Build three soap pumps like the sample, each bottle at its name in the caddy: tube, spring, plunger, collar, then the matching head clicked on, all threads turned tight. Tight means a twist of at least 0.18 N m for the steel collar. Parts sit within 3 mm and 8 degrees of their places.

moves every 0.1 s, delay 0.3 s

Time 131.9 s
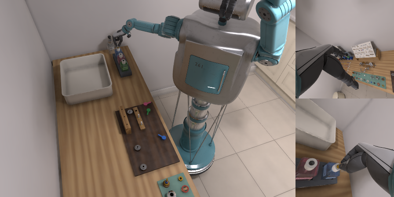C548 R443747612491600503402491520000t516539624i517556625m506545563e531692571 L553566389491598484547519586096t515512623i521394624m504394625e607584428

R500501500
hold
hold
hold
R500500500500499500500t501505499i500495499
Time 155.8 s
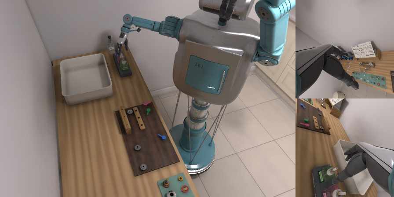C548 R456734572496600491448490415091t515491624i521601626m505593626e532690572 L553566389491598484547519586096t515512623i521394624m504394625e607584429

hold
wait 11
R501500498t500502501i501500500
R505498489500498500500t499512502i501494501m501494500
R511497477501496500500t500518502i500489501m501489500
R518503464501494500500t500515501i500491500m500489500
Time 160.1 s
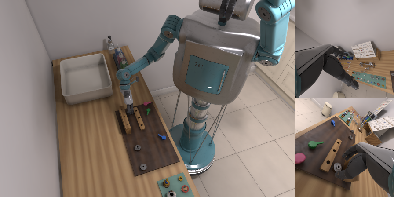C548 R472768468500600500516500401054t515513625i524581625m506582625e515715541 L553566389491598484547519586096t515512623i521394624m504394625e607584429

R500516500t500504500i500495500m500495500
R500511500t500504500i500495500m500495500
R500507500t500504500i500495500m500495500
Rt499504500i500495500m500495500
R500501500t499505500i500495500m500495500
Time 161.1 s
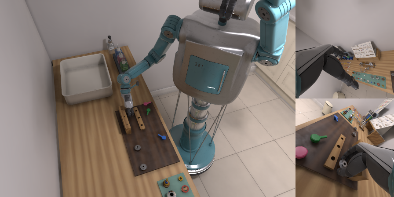C548 R472777468500600500516500401030t515523625i524568625m506569626e516717539 L553566389491598484547519586096t515512623i521394624m504394625e607584429

R500499501t501516496i499493498m500493497
R500490505500501500500
R500480512500504500500i499493498m499492497
R499472527500510500500
R500469542500515500500e527488530
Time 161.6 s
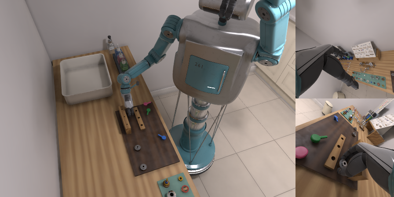C548 R472776469500600500516500401027t515525624i524567625m507568625e516717539 L553566389491598484547519586096t515512623i521394624m504394625e607584429

R500469551500518500500
R500470555500520500500
R499470557500521500500
R499471557501521500500e532471532
R499471557501521500500e530469529
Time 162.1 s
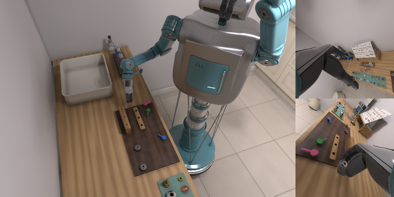C548 R472761488500600500492500400027t515525624i524566625m506568625e526711552 L553566389491598484547519586096t515512623i521394624m504394625e607584429

R498471557500521500500e532475518
R496473558500521500500e531483508
R495477559500520499500e526486505
R492480560500520499500
R489483561501521500500
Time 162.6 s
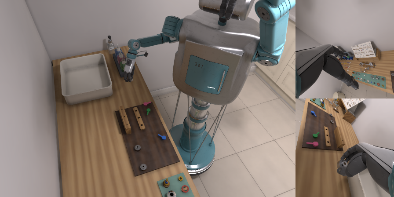C548 R471745518500600500455500411027t515525624i524566625m506568625e544697566 L553566390491598484547519586096t515512623i521394624m504394625e607584429

R486486561501521500500e505499499
R484489560500520500500e497510494
R482494559500520500500e491506498
R479497559501521500500e486498505 Le500500499
R477500560501521500500
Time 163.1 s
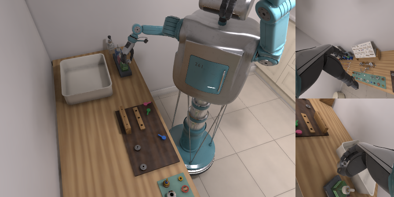C548 R466735551500600500425500434027t515525624i524566625m506568625e553692568 L553566389491598484547519586096t515512623i521394624m504394625e607584429

R475502559501520500500
R473504558501520500500
R473505558501521500500
R474507556501520500500
R476508553501519501500
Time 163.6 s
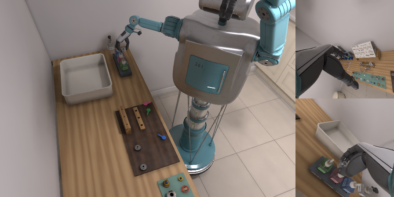C548 R455734583501600499406500466027t515525624i524566625m506568625e545691570 L553566389491598484547519586096t515512623i521394624m504394625e607584429

R480511542502516500500
R486512529502512500500
R492508514
R497503504501502500500
hold
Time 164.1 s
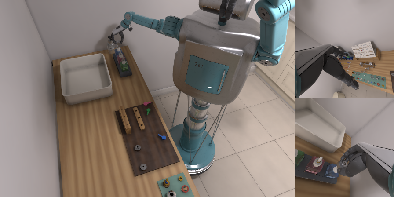C548 R444738609500600499400500499027t515525624i524566625m506568625e529688574 L553566390491598484547519586096t515512623i521394624m504394625e607584429

hold
hold
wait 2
R499502500
R498504500499500501500t500515496i499493498m501493498
R498507500
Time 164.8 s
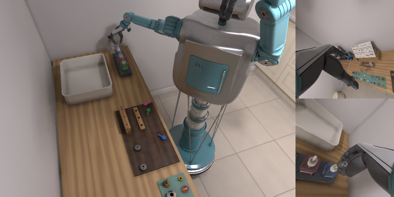C548 R443740612500600500400500503027t515525624i524566625m506568625e525688573 L553566389491598484547519586096t515512623i521394624m504394625e607584429

R499509500
R500510500
R500511500
R499512500500500498500
R499511500500500496500
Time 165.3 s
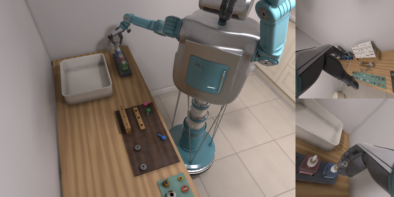C548 R442743611499600499400499503027t514525624i524566625m507568625e524689573 L553566389491598484547519586096t515512623i521394624m504394625e607584429

R498510500500500495500
R498508500500500495500
R498505500500500496500
R500503501
R501501501
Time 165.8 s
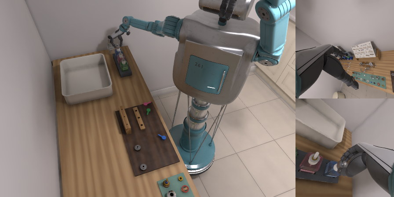C548 R442748612504600499400504503027t514525624i524566625m507568625e520689572 L553566389491598484547519586096t515512623i521394624m504394625e607584429

R502500500t502515497
R503501500500500503500
R502502500500500505500
R501502500500500505500
R500502499500500505500
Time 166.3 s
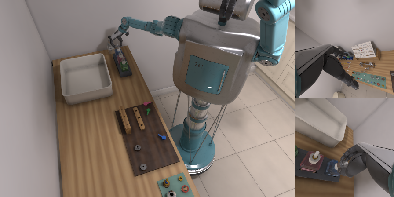C548 R442750612507600499400507503027t514525624i524566625m507568625e518688572 L553566389491598484547519586096t515512623i521394624m504394625e607584429

hold
hold
hold
hold
hold
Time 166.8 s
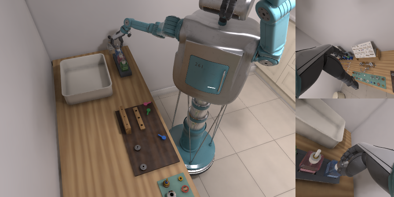C548 R442751611499600499400499503027t515525625i524566625m507568625e522691571 L554566389491598484547519586096t515512623i521394624m504394625e607584429

R500502501500511500500
R500502501500524500500e515511495
R500502500500536500500e513521487
R500502500500544500500
R500502501500550500500e497525478
R500502502500554500500
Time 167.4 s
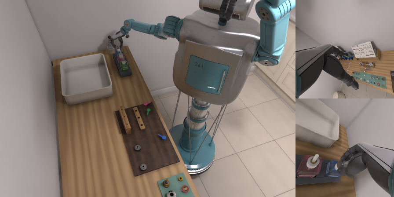C548 R442751612499600499403500525027t515525625i524566625m507568625e525693570 L554566389491598484547519586096t515512623i521394624m504394625e607584429

R501502502500557500500t503515496
R501502502501558500500
R502502501501559499500
R502502501500558499500
R502501501500551499500
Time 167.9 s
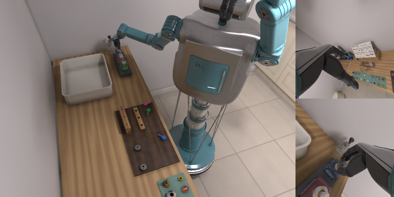C548 R442751612498600499463500593027t515525625i524566625m507568625e520705558 L553566389491598484547519586096t515512623i521394624m504394625e607584429

R502501500501539499500
R502501500501524499500
R502501500500511499500
hold
hold
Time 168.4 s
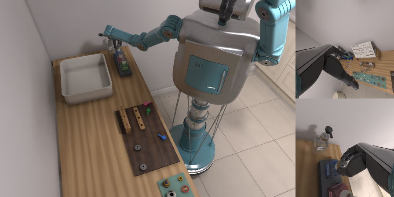C548 R442751612499600501547500588027t516525624i524566625m507567625e495699551 L553566389491598484547519586096t515512623i521394624m504394625e607584429

Rt501515496
R500502500500499500500t500507498i499497499m500497499
R500502500500497500500t500499500i500501500m500500501
R500501500499488500500m500501500
R500501500498478501500t500499500i500502500m500502500
R501501501497465501500t500498500i500502500m500503499
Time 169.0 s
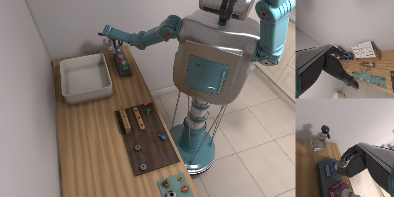C548 R443751612499600501552500586028t516524624i524566625m507568625e492697550 L553566389491598484547519586096t515512623i521394624m504394625e607584429

R501500501496454501500t500497500i500503500m500504500
R500499500496449500500t499495500i500506500m500505500e543508517
R499499500496448500500t499497500
R498499500496448499500
R498499500496448498500m499501500
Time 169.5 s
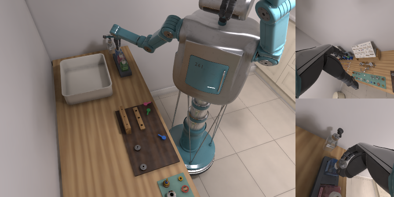C548 R443751612500600495496505600035t516521624i524570625m507572625e506705552 L553566389491598484547519586096t515512623i521394624m504394625e607584429

R499499500496448497500
R499499500497449497500
R498499499498449497500
R497499499498450497500t500501500
R498499499499459497500
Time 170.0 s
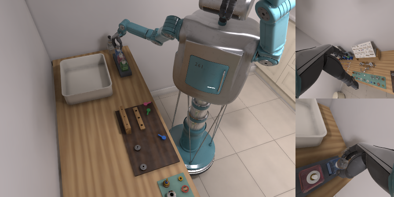C548 R443751612511599493417513554042t515518624i524575625m506575625e519699564 L553566389491598484547519586096t515512623i521394624m504394625e607584429

R499499498500470498500
R500499499501484499500
R500499500500494500500
R500500500500499500500
hold
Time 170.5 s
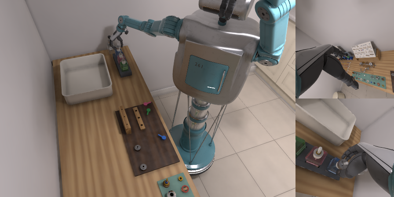C548 R442751611518598502403519486041t515519624i524575625m506575625e508687570 L553566389491598484547519586096t515512623i521394624m504394625e607584429

hold
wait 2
R501500500t500505500i500496500m500495500
R501500500500499500500
Rt500505500i500496500
R500499501500502500500t500504500i500496500m500496500
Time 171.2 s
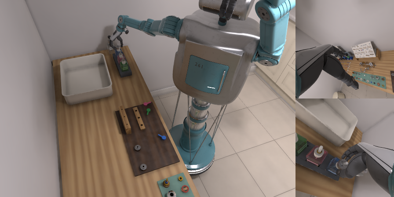C548 R442751612518598503403519484041t516519624i524574625m506575625e507686570 L553566389491598484547519586096t515512623i521394624m504394625e607584429

R500500501500513500500t499500500m501500500
R501500501500525500500t500504499i499500500m500498499
R501500501500538499500t501514496i499496499m500493497e521519495
R501501502500548499500t502523493i499492498m499488496
R500501502500554500500t503524492i499489497m499487496
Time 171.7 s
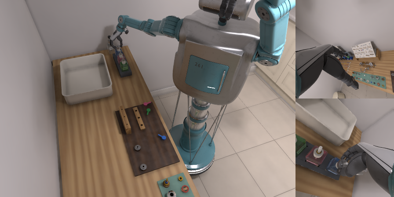C548 R443751612519598501402519491031t515524625i524569625m506570626e509687570 L553566389491598484547519586096t515512623i521394624m504394625e607584429

R501500501500556501500i499488497m499487496
R502501501500557501500m500487496
R502501501500558500500
R501501501500558499500
R502501501500557499500
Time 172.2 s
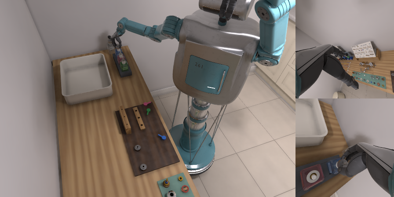C548 R443751612514598486429519568027t516527623i524568625m506570625e516696566 L553566389491598484547519586096t515512623i521394624m504394625e606584429

R502501500500557500500
R502501499500556500500t502521493i498489497
R502501499501547499500
R501501499501534499500
R501501499500519499500t502520494i498490497m499488496
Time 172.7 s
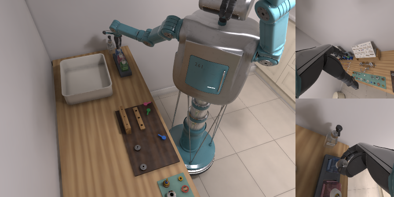C548 R443751612494598481524520595026t516527623i525568625m507569625e503698559 L553566389491598484547519586096t515512623i521394624m504394625e607584429

hold
hold
hold
Rt502517496i499492498m500491497
R500501500501497500500t501506499i500497500m500496499
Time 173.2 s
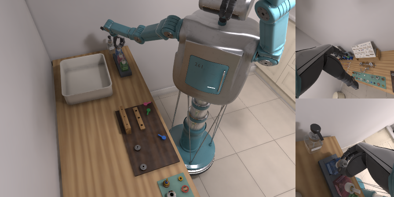C548 R443751612486598487569519569026t516527624i524568625m506569625e490690556 L553566389491598484547519586096t515512623i521394624m504394625e607584429

R500501501501486500500t500499500i500501500m500501500
R500501501500474500500i500501500
R499501501500459500500t499499500i500502500m500502500
R498500501500447500500t499499500i500502500m500503500
R498500500500441500500t499497500i500504500m500505500
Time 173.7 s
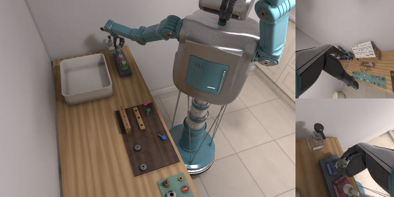C548 R443751612488598486560519578030t517525624i524569625m506570625e493692556 L553566389491598484547519586096t515512623i521394624m504394625e607584429

R497500499500440500500t499496500
R497499499499440501500t500498500i500501500m500502500
R497499500499441501500t499498500i500501500
R498499500500442501500t499498500
R499499499500443501500
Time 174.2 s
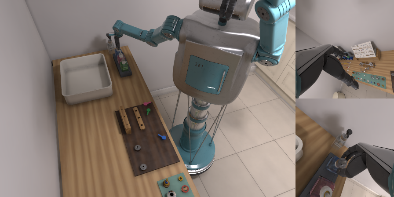C548 R443751611507598482468519593038t516521624i524574625m506575625e510699561 L553566389491598484547519586096t515512623i521394624m504394625e606584429

R498499499500444501500t500499500
R498499499499445501500
R499499499500453501500
R499499499500463501500
R499499499500477500500
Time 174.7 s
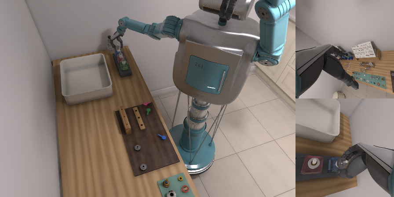C548 R443751612519598496404519518040t515519624i524575625m506575625e515692568 L553566389491598484547519586096t515512623i521394624m504394625e607584429

R499500499500490500500t500499500
hold
R501500500
hold
hold
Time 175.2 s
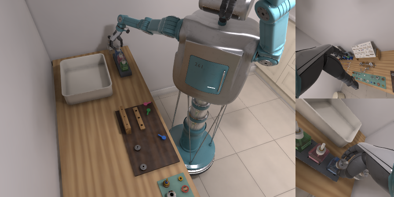C548 R443751612518598505406518473041t515519624i524575625m506575625e503683570 L553566389491598484547519586096t515512623i521394624m504394625e607584429

Rt500501500m500499500
R500499500500499500500t500505500i500496500m500495500
hold
R499500501500503500500i500495500m501495500
R500500501500513500500t500503500i500496500m501495500
R500500501500524500500t500503500i500496500
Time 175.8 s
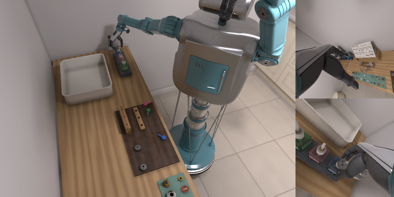C548 R443751612518598505406519472039t515520624i524574625m506574625e504683570 L553566389491598484547519586096t515512623i521394624m504394625e607584429

R501501501500538500500t500504500i499499500m500498499e527524496
R501501501500548500500t501514497i499495499m499494497
R501501502500554500500t503523493i498491497m499489495
R501501501500557500500t503524492i499489497m499488495e508519488
R501501501500558500500t503524493i498488497m499486496
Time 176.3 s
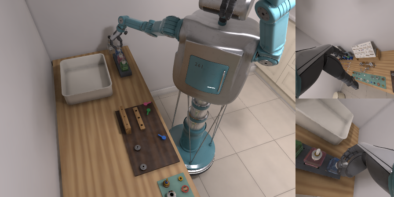C548 R443751612519598499402519505030t515524624i524568625m507569626e511689569 L553566390491598483547519586096t515512623i521394624m504394625e607584429

R501501501500558500500t503523493
R502501501500557500500
R502501501500557500500t503520494i499489498m500488496e474501489
R502501500500557499500t502517495i499491498m500490496 Le499500504
R502501500500556499500t502515496i499492498m500491497
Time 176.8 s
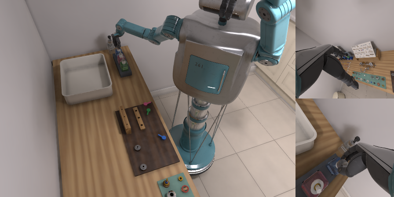C548 R443751612509598483453519586026t515527624i524568625m506568625e514698563 L553566389491598484547519586096t515512623i521394624m504394625e607584428

R502501499500547499500t501512497i499494498m500492497
R502501498500534499500t501511497m500493497
R501501499500519500500t501510498i499495499m500493498
R501500500500507500500t501512497
Rt501517496i499493498m500492497
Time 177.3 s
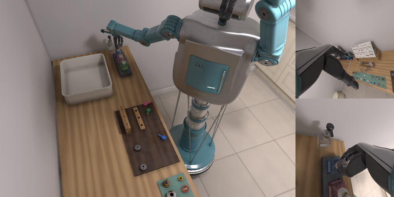C548 R443751612491598484547519586027t515526624i524568625m506568625e497695557 L553566389491598484547519586096t515512623i521394624m504394625e607584429

R500501500
Ri499492498m500491497
hold
Rt501514497i499494499m500493498
Rt500505499i500498499m500497499
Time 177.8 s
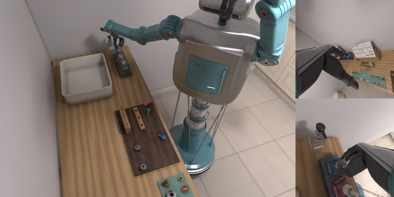C548 R443751612488598485561519577027t515525624i524567625m506568625e493692557 L553566389491598484547519586096t515512623i521394624m504394625e607584429

R500501500500498500500t500499500i500501500m500501500
R500501500501489500500t500499500i500501500m500501500
R500500500502477499500t500499500i500502500m500502500
R499500500503463499500t500498500i500502500m500502500
R498500500504452499500t500495500i500505500m500506500
R499500500504447500500i500505500
R499499499504445501500
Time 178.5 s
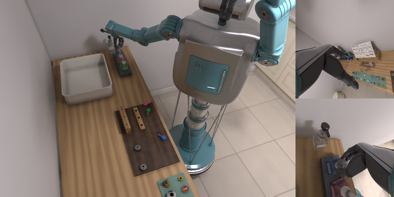C548 R443751612491598485547517587031t516523624i524569625m506569626e497695557 L553566389491598484547519586096t515512623i521394624m504394625e607584429

R499499499504444502500t500499500
R499499499503445502500
R499499499503447503500
R499499500502449504500
R500500500501452504500
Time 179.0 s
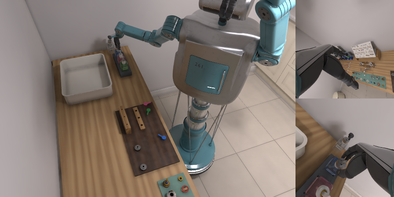C548 R443751612505599491456510589042t515518624i524575625m506575626e518701562 L553566389491598484547519586096t515512623i521394624m504394625e607584429

R500499500500454505500
R500499501500457504500
R500499501500464503500
R499499500500473503500
R499500499500485502500
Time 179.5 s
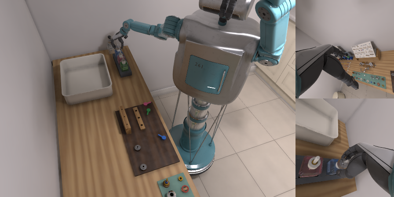C548 R443751611504600499402504519042t515518624i524575625m506575626e524693570 L553566389491598484547519586096t515512623i521394624m504394625e607584429

hold
R500500500
hold
hold
hold
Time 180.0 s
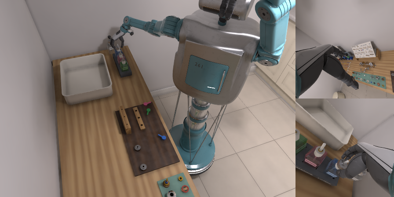C548 R443751611499600500402499478042t515518624i524575625m506575626e515688571 L553566389491598484547519586096t515512623i521394624m504394625e607584429

hold
R500499500500499500500t500504500i500496500m500495500
Rt500505500i500495500m500494500
Rt500505500m500494500
R500500500500503500500t500504500i500495500m500495499
R500500500500513500500t500504500
R501501500500524499500t500503499i499499500
R501501499500534500500t501512497i499496499m500494498e529522491
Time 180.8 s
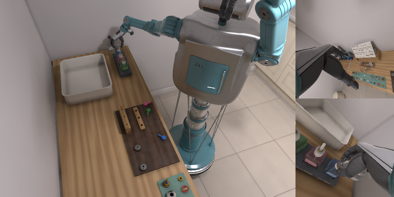C548 R443751612500600500403500478033t516522624i524571625m506570626e514688571 L553566389491598484547519586096t515512623i521394624m504394625e607584429

R500501499500542500500t502520494i498492497m500490496e522529482
R500501499500548500500t503524493i499489497m500487496
R500500500500551500500m499487495e501526476
R500500500500553500500i499489497m499486495
R500500501500556500500m499487495
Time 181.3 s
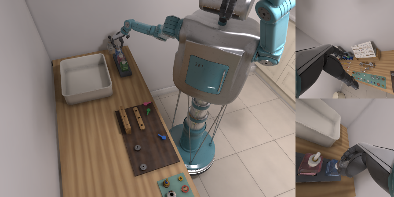C548 R443751611500600500403500525027t515526624i524568625m506568625e525696567 L554566389491598484547519586096t515512623i521394624m504394625e607584429

R500500501501557500500t502521494m500488496
R500500500501558500500t502520494i498491498m500489496
R500500500500558499500t502518495m500490497
R500500500499558499500t502517495i499492498
R500500499500552499500t501516496m500491497
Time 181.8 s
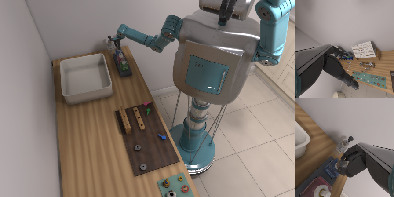C548 R443751611499600500467500594026t515526624i524567625m506567625e516707554 L553566389491598484547519586096t515512623i521394624m504394625e607584429

R500500499500541499500t501515496i499493498
R501500499500527499500t501514496
R501500499500513499500i499494498m500492497
Rt501514497i499494499
Rt502516496i499493498m499491497
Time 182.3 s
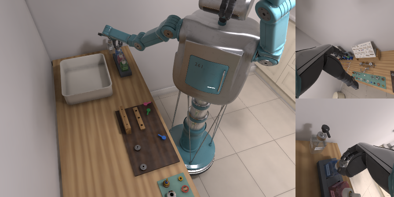C548 R443751612499600500558500582027t515526624i524567625m506568625e489696549 L553566389491598484547519586096t515512623i521394624m504394625e607584429

Rt502518495i498492498m499490496
Rt501510498i499495499m500494498
R500500500500499500500t500501500i500499500m501500500
R500500500499493500500t500499500i501501500m501501500
R500500500499483500500t500499500i500502500m500502500
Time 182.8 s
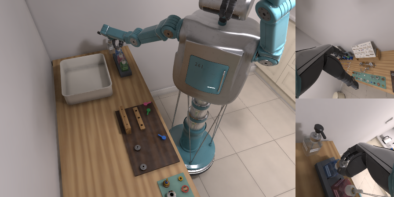C548 R443751611500600500567500575027t515526624i524567625m506567625e485691550 L553566389491598484547519586096t515512623i521394624m504394625e607584429

R500500500498471501500t500498500i500503500m500502500
R501500500497457502500t500498500i500503500m500503500
R501500501496448501500t500495500i500505500m500505500e550526509
R500500501496445500500t500496500
R498500501496445500500
